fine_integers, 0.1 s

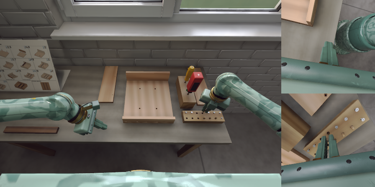R 431 -331 74, 0 0 -100, -51 -86 0, 6. L 325 162 115, -1 -49 -87, -100 0 1, 0. Base. Head 0 55. Camera 119 0 664, 57 0 -82, 0 -100 0
43054,-33140,7381,30301,-8231,40,621,32461,16163,11519,19279,-19305,5030,0,0,0,0,0,9600

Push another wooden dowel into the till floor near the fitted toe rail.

43372,-31120,10586,30364,-8019,45,0,32457,16166,11509,19281,-19305,5029,0,3,4,1,-17,9604
